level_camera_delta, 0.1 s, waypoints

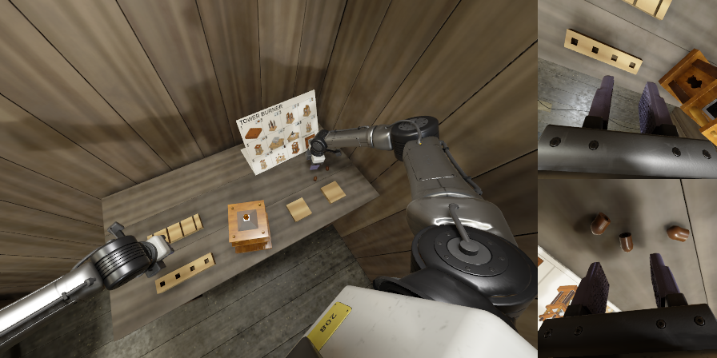R 223 780 494, -1 100 1, 14 1 -99, 50. L -308 553 44, -13 98 16, 77 0 64, 32. Base. Head -40 63. Camera 1645, 0 89 46, 100 0 0

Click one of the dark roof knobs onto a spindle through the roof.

R499503500500500500500 L500500500499500499500 B500500500 E505500
